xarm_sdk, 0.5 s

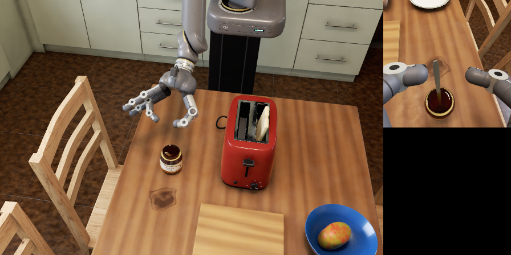R 656 -162 991, 84 -16 -52, -19 -98 0, 45, tips 0 -35 158, 30 125 157, 0 33 160, -30 125 157. Camera 1473 51 1849, -68 -11 -72, -16 99 0
arm.set_servo_cartesian([655.7, -161.7, 991.0, -179.9, -58.6, -11.2])
arm.set_gripper_position(249)
arm.move_thumb(0.0, -35.3, 157.6)
arm.move_index(30.3, 124.6, 157.0)
arm.move_middle(0.0, 32.7, 160.2)
arm.move_ring(-30.3, 124.9, 156.7)

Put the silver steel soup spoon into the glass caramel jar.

arm.set_servo_cartesian([658.7, -171.4, 1039.1, -179.7, -50.8, -11.3])
arm.move_thumb(0.0, -35.6, 157.7)
arm.move_index(30.3, 124.1, 157.1)
arm.move_middle(0.0, 32.9, 159.5)
arm.move_ring(-30.3, 124.2, 157.2)
